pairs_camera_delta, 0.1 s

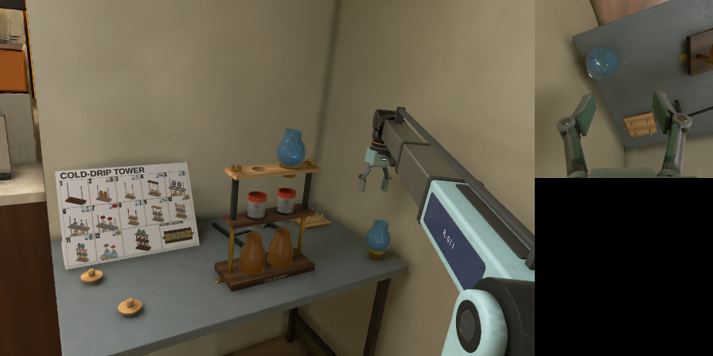R 354 35 1281, -9 95 31, -96 0 -28, 74. Camera 1433, 9 -95 -32

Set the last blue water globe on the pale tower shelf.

position x=+36 y=+48 z=+25 rotation rx=+0.1 ry=+0.1 rz=-0.1
